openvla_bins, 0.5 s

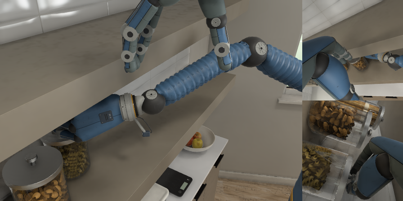R -296 76 856, -84 -1 55, -52 35 -78, 13, tips 23 48 198, 28 102 200, 11 72 101, -19 69 90. L 59 -88 530, 1 87 50, 99 7 -14, 154, tips 26 17 196, 37 -167 198, 7 -168 200, -22 -169 194. Camera 699, 0 -87 -50

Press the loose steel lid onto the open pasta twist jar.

141 125 120 128 128 128 79 130 109 128 126 144 128 128 128 138 128 125 139 129 128 127 128 128 128 255 128 128 128 128 128 128 128 128 128 128 128 128
